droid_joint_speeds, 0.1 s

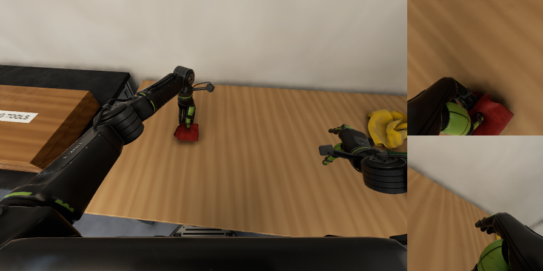R joints -6 112 -37 138 -3 -57 125, 373 -437 936, 31 -16 -94, 85 -40 35, 96, tips 15 -12 123, 21 105 124, 4 106 125, -12 107 122, -28 105 102. L joints 71 2 -71 35 66 -91 22, 539 67 841, -68 12 -72, -71 12 70, 2, tips 17 -42 123, 20 -59 125, 4 -57 125, -12 -53 122, -27 -54 109. Torso joints 430. Base. Head 0 54. Camera 95 -2 1389, 58 0 -81, 0 -100 0

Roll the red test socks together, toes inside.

[0.00, 0.00, 0.00, 0.01, 0.00, -0.01, 0.00, 0.00, 0.000, 0.000, 0.000, 0.000, 0.000, 0.000, 0.000, 0.000, 0.000, 0.000, 0.000, 0.000, 0.000, 0.000, 0.000, 0.00, 0.01, 0.00, 0.01, 0.00, 0.00, 0.00, 1.00, 0.000, 0.000, 0.000, 0.000, 0.000, 0.000, 0.000, 0.000, 0.000, 0.000, 0.000, 0.000, 0.000, 0.000, 0.000, 0.000, 0.000, 0.000, 0.00, 0.00, 0.00]
